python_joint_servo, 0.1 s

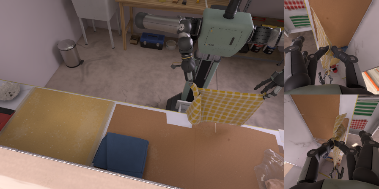R joints 119 58 -90 126 -73 12 -21, 511 -164 1209, 39 35 -85, -91 -1 -41, 0, tips 0 -2 144, 23 78 145, 0 9 147, -23 77 145. L joints 122 68 -92 125 -75 15 -30, 507 236 1211, 40 -34 -85, 91 2 42, 0, tips 0 8 145, 23 -77 145, 0 -8 148, -23 -77 145. Torso joints 787. Base. Camera 1230 -285 1979, -59 -14 -79, -23 97 1
right.servo_j([2.078, 1.014, -1.573, 2.192, -1.266, 0.203, -0.360])
right.gripper.move(0.000)
right.move_thumb(0.000, -0.002, 0.144)
right.move_index(0.023, 0.078, 0.145)
right.move_middle(0.000, 0.009, 0.147)
right.move_ring(-0.023, 0.077, 0.145)
left.servo_j([2.123, 1.194, -1.607, 2.182, -1.308, 0.257, -0.517])
left.gripper.move(0.000)
left.move_thumb(0.000, 0.008, 0.145)
left.move_index(0.023, -0.077, 0.145)
left.move_middle(0.000, -0.008, 0.148)
left.move_ring(-0.023, -0.077, 0.145)
torso.move(0.787)
base.move(0.000, 0.000, 0.000)

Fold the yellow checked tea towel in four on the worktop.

right.servo_j([2.078, 1.014, -1.573, 2.192, -1.266, 0.203, -0.361])
right.move_thumb(0.000, 0.020, 0.131)
right.move_middle(0.000, -0.028, 0.122)
right.move_ring(-0.023, 0.078, 0.145)
left.move_thumb(0.000, -0.005, 0.139)
left.move_index(0.023, -0.078, 0.145)
left.move_middle(0.000, 0.013, 0.137)
left.move_ring(-0.023, -0.077, 0.146)
